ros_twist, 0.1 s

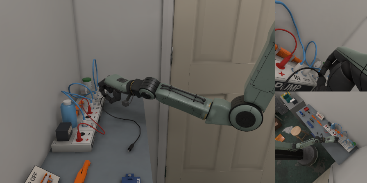R 748 67 68, 65 -12 -75, 76 -1 65, 0, tips 22 42 128, 25 68 131, 8 54 76, -14 52 67. Base. Camera 106 768 467, 51 -77 -37, -84 -55 0

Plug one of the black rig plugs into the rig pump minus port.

twist: {linear: {x: -0.043, y: 0.062, z: 0.005}, angular: {x: 0.59, y: -0.06, z: -0.43}}
gripper: {position: 0.000}
thumb: {thumb_x: 0.000, thumb_y: 0.000, thumb_z: 0.000}
index: {index_x: 0.000, index_y: 0.000, index_z: 0.000}
middle: {middle_x: 0.000, middle_y: 0.000, middle_z: 0.000}
ring: {ring_x: 0.000, ring_y: 0.000, ring_z: 0.000}
cmd_vel: {linear: {x: 0.000, y: 0.000}, angular: {z: 0.00}}
